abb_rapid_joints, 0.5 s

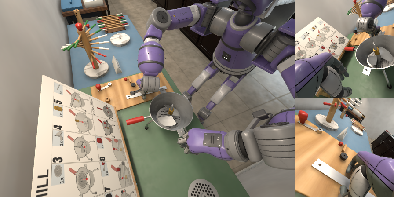R joints 131 14 -125 71 -81 98 -17, 557 -165 816, 0 0 -100, -36 -93 0, 22, tips 16 21 106, 17 72 108, 6 44 75, -10 40 66. L joints 125 44 -73 66 105 -77 -35, 637 222 1008, 0 0 -100, -54 84 0, 26, tips 15 -27 125, 23 -67 126, 6 -67 125, -10 -40 66. Torso joints 337. Base. Camera 823 220 1448, -35 -44 -83, -78 63 0
T_ROB_R: MoveAbsJ [131.4,13.6,-124.7,70.7,-80.9,98.2,-17.3], vmax, fine, tool0;
T_ROB_R: g_MoveTo 22.0;
T_ROB_R: Set_thumb [16.4,21.0,106.5];
T_ROB_R: Set_index [16.8,72.3,107.5];
T_ROB_R: Set_middle [6.1,43.5,74.6];
T_ROB_R: Set_ring [-10.0,40.4,66.4];
T_ROB_L: MoveAbsJ [124.7,43.9,-72.6,65.5,104.9,-77.5,-35.5], vmax, fine, tool0;
T_ROB_L: g_MoveTo 25.7;
T_ROB_L: Set_thumb [14.8,-26.5,124.6];
T_ROB_L: Set_index [23.4,-67.3,125.5];
T_ROB_L: Set_middle [6.3,-67.0,125.4];
T_ROB_L: Set_ring [-10.0,-40.2,66.0];
Set_torso [337.1];
Set_base [0.0,0.0,0.0];

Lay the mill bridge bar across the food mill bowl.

T_ROB_R: MoveAbsJ [130.2,13.3,-125.0,69.9,-81.5,97.3,-17.3], vmax, fine, tool0;
T_ROB_R: g_MoveTo 15.4;
T_ROB_R: Set_thumb [17.4,26.0,106.4];
T_ROB_R: Set_index [16.9,68.2,108.0];
T_ROB_R: Set_middle [6.6,43.5,74.4];
T_ROB_R: Set_ring [-10.0,40.4,66.5];
T_ROB_L: g_MoveTo 25.8;
T_ROB_L: Set_thumb [14.9,-26.4,124.5];
T_ROB_L: Set_index [23.4,-67.4,125.5];
T_ROB_L: Set_middle [6.3,-66.9,125.4];
T_ROB_L: Set_ring [-9.9,-40.2,65.4];
